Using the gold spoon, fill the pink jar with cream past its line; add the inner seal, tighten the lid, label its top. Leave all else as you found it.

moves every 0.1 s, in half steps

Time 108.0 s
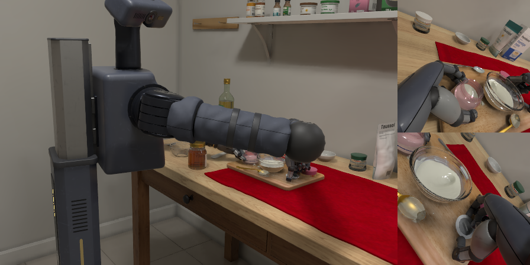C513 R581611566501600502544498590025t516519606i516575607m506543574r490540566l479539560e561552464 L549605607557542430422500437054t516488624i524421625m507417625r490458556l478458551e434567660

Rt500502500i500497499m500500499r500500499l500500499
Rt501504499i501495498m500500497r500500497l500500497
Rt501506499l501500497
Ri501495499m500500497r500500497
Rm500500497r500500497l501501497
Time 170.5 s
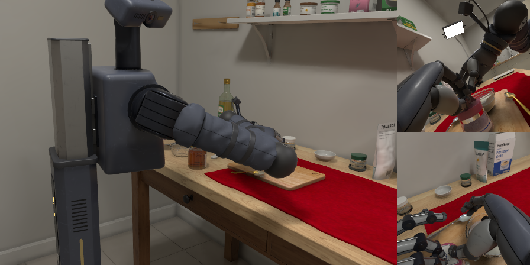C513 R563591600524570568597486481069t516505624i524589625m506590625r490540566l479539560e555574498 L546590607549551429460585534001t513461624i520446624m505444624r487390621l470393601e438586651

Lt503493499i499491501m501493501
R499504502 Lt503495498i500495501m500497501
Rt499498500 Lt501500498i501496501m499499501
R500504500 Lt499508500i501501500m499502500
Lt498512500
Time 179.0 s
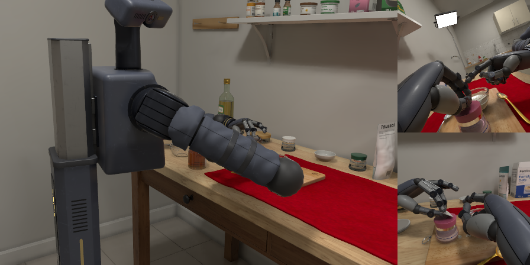C513 R543596589518557580587453514000t533578594i529610621m505541564r490538559l478537555e555579479 L548589606531559425450577540000t515462624i521450623m505450622r487390621l470393601e445580653

R491524522 L503504499
R495520522e497508523 L503502499499502502500
R495516522500500500500e498504525
R498512521
R498510514
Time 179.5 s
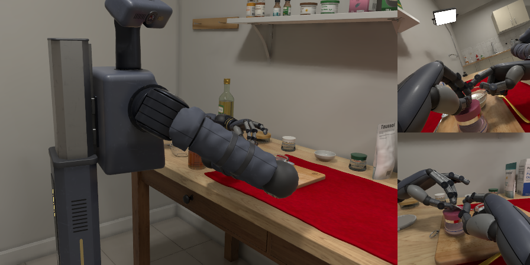C513 R542601595517556581586452515000t533578594i529610621m505541564r490538559l478537555e553582484 L548590606528559424449576541000t515462624i521450623m505450622r487390621l470393601e447579653

hold
hold
hold
R497500503
R495502507
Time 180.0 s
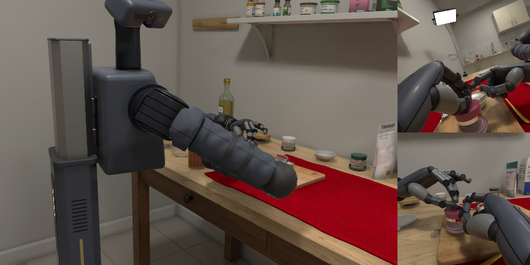C513 R542601596517556581586452515000t533578594i529610621m505541564r490538559l478537555e553582485 L548590606528559424449576541000t515462624i521450623m505450622r487390621l470393601e447579653

R494506508
R496506505
R497504501
hold
R500500500
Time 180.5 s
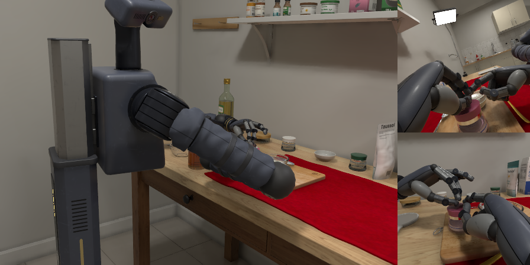C513 R540603598517556581586452515000t533578594i529610621m505541564r490538559l478537555e552583486 L548590606528559424449576541000t515462624i521450623m505450622r487390621l470393601e447579653

hold
hold
R500502500
R500504500
R500506500
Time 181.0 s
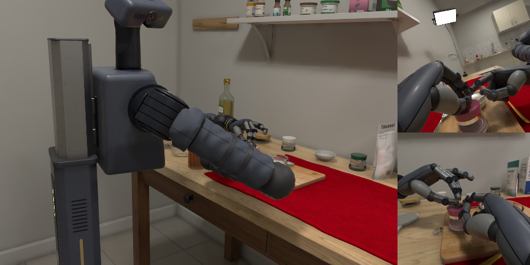C513 R541603598517556581586452515000t533578594i529610621m505541564r490538559l478537555e552584486 L548590606528559424449576541000t515462624i521450623m505450622r487390621l470393601e447579653

R500506500
R500506500
R500506500
hold
Ri499498501
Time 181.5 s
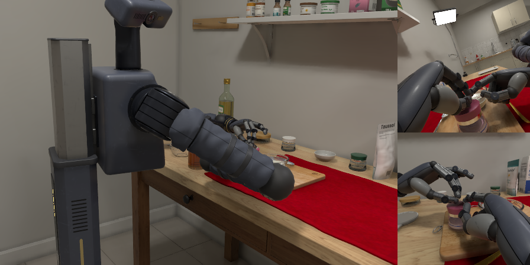C513 R541604598517556581586451515000t533578594i530612620m505541564r490538559l478537555e552584486 L548590606528559424449576541000t515462624i521450623m505451622r487390621l470393601e447579653

R500502500i499497501
Ri499496502
R500502500
R500504500
Ri498496502
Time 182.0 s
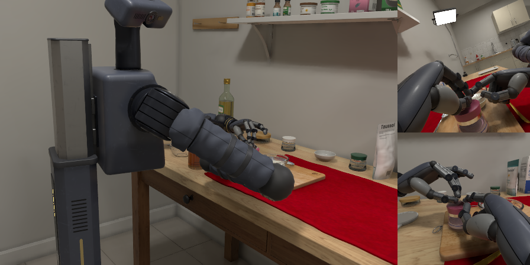C513 R540604598517556581586451515000t533578594i530612621m505541564r490538559l478537555e551585486 L548590606528559424449576541000t515462624i521450623m505451622r487390621l470393601e447579653

hold
R500504500i498494502
R500500500500500500500i498494502
R500498500i498494502
R499496502
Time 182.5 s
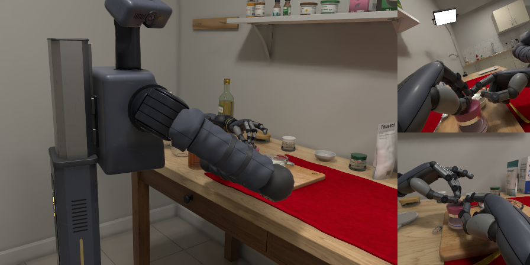C513 R541604597518555581586451515000t533578594i529611621m505541564r490538559l478537555e551585486 L548590606528559424449576541000t515462624i521450623m505451622r487390621l470393601e447579653

R497494503i498494502
R497492503
R497494503
R495498502i500495501
R496504500i501496501
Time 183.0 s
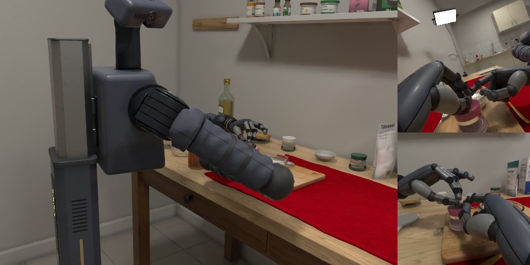C513 R540603598518555581586451514000t533578594i527609622m505541564r490538559l478537555e551585487 L548590606528559424449576541000t515462624i521450623m505451622r487390621l470393601e447579653

R498506499
R500508500i501496501
Ri501495501
hold
Ri500494502
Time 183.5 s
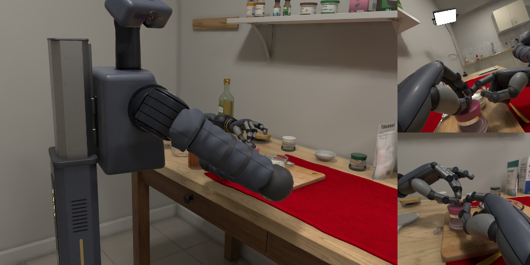C513 R540604598518555581586451514000t533578594i529610620m505541564r490538559l478537555e551585486 L548590606528559424449576541000t515462624i521450623m505451622r487390621l470393601e446579653

Ri500495502
hold
Ri499493503 Lt499507500i500493501m500488504
Lt498510499
Ri499493503 Lt498512498i499493500m501487504
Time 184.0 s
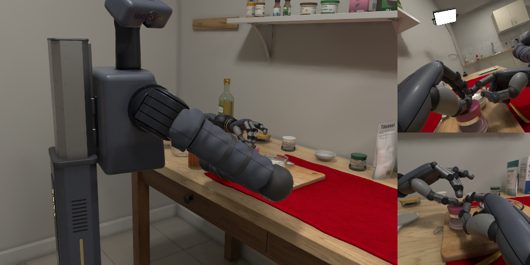C513 R540604598518555581586451514000t533578594i529610621m505541564r490538559l478537555e551585486 L548590606528559424449576541007t514467624i521446623m505443625r487390621l470393601e447579653

Lt499509499i500493501m500493502
Ri499495502 Lt500502500i501497501m500499500
Lt501499501m500502499
Lm500503499
Li500501500
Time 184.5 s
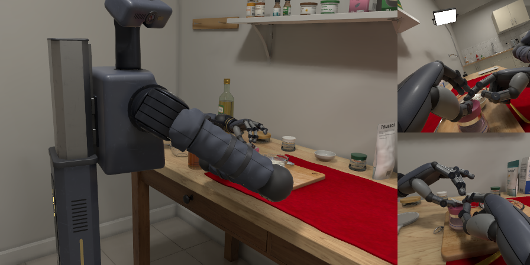C513 R540604598518555581586451515000t533578594i530609622m505541564r490538559l478537555e551585486 L548590606528559424449576541017t514471623i522441624m505438626r487390621l470393601e447579653

Ri498496501
hold
hold
R500504500 L497498501
L497496503
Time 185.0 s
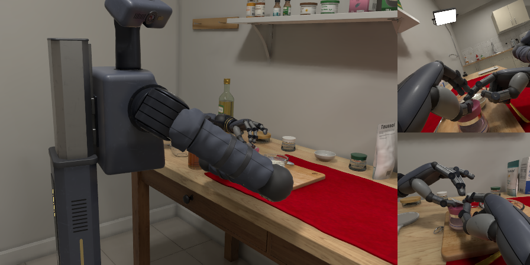C513 R540604598518555582586451515000t533578594i529609621m505541564r490538559l478537555e551585486 L548590606528559424449576541015t515471623i522441624m505440626r487390621l470393601e446579653

R500504500 L496496505
L494498504
R500506500 L493498506
L493498506
R502506501i498496502 L492500508
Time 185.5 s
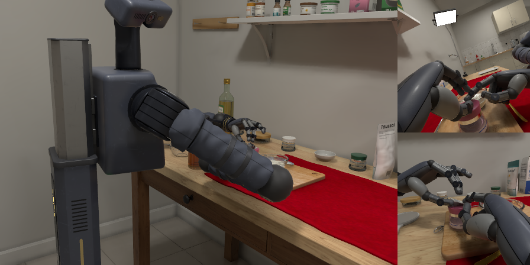C513 R540604598518555582586451515000t533578594i530610621m505541564r490538559l478537555e551585486 L546589607528559424449576540016t514472624i522441624m505440626r487390621l470393601e445579654

L492500508
Ri497496502 L493500506
L494500504i500499500
L494500504m499500500
Ri498497501 L493500506i499498501
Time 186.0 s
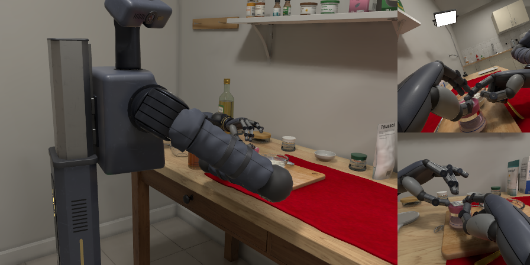C513 R540605598518555582586451515000t533578594i529610622m505541564r490538559l478537555e551586486 L544589609528559424449576540016t515471623i522441624m505440626r487390621l470393601e443578654

hold
hold
hold
R502496501497500501500 L497496512
R500488500493498501500i498496501 L492488523
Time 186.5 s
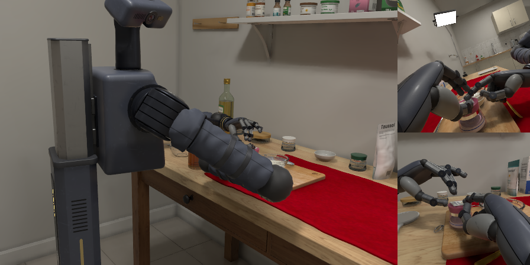C513 R540604598518556581586451515000t533578594i529610622m505541564r490538559l478537555e551585486 L544589610528559424449576541017t515471623i521439625m504440626r487390621l470393601e442578655

R499486502482494497500e518468508 L487478536
R498486504473490493500e525454513 L485470541
R496488505468488493500i500500499e524452515 L484462543
R497492503470488494500i501503499e520456515 L485456539
R497498501482492497500i502503499 L485454535
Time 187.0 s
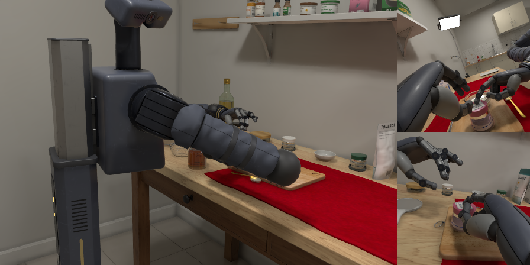C513 R539602598514572568581452534000t533578594i527607622m505541564r490538559l478537555e556575490 L540580621528559424449576540017t515471623i521439625m504440626r487390621l470393601e439573658

R500506500492496499500 L487456531
Ri501501500 L489462526
R502502501 L494474519
L498486510
L499496502
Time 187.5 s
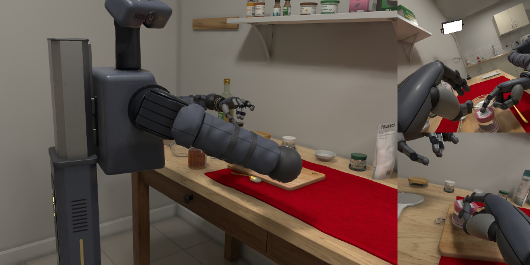C513 R539603598514574565580453537000t533578594i529610621m505541564r490538559l478537555e557574490 L537572627528559424449576541017t515471623i521439625m504440626r487390621l470393601e438569659

hold
hold
hold
R500504500
R500508500
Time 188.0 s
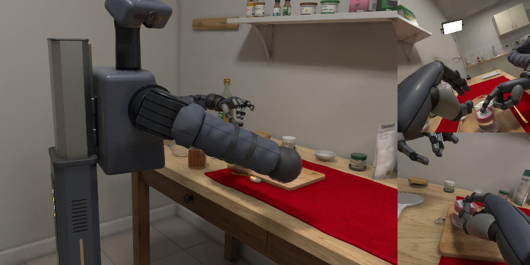C513 R539603598514574565580453537000t533578594i529610621m505541564r490538559l478537555e556574490 L537572627528559424449576541017t515471623i521439625m504440626r487390621l470393601e438569659

R500512500
R500512500
R500512500i499497501
R500510500i498496502
Ri497494502
